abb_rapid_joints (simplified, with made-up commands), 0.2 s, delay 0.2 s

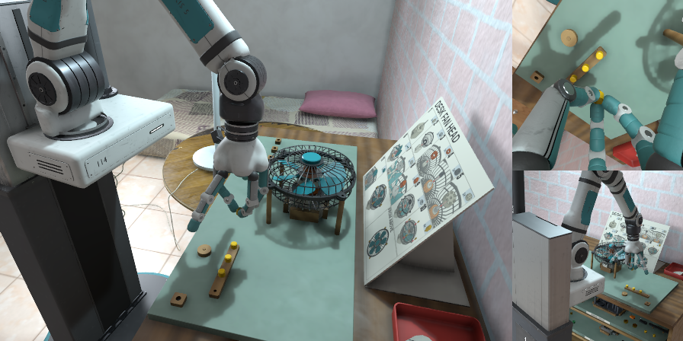R joints -2 13 127 -10 40 8, 470 -12 142, 1 -12 -99, 100 4 0, 7, tips 0 -9 143, 112 -36 129, 7 10 145, -8 10 145, -112 -36 129. Torso joints 674. Base. Camera 731 -505 567, -35 78 -52, 91 41 0
MoveAbsJ [-2.3,12.9,126.9,-10.5,40.5,8.3], v10, fine, tool0;
g_MoveTo 7.0;
Set_thumb [0.0,-9.4,143.3];
Set_index [111.7,-36.1,129.3];
Set_middle [7.2,10.4,144.9];
Set_ring [-7.9,9.6,145.0];
Set_little [-111.7,-36.2,129.4];
Set_torso [673.9];
Set_base [0.0,0.0,0.0];

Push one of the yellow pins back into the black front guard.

MoveAbsJ [-16.6,9.4,126.6,-10.1,42.2,-3.7], v300, fine, tool0;
g_MoveTo 32.0;
Set_thumb [0.0,25.1,110.1];
Set_index [111.4,-36.2,129.6];
Set_middle [-14.5,-19.5,113.3];
Set_ring [13.7,-18.9,114.2];
Set_little [-111.3,-36.1,129.8];
Set_base [0.0,0.2,0.0];
